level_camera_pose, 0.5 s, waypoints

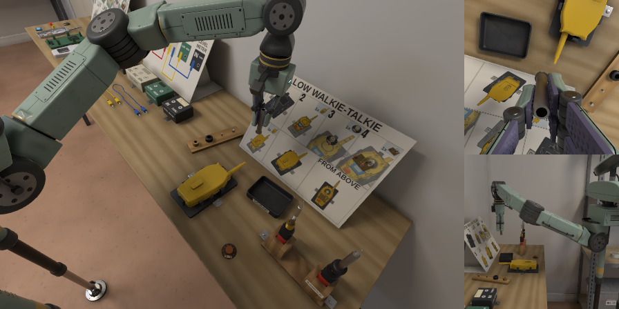R 101 380 465, 0 100 1, -86 0 50, 12. Base. Camera 1407, 5 75 66, 100 -6 0
R525595366500600501414500550012 B500500500

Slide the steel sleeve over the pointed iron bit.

R538581318500600500414500550000
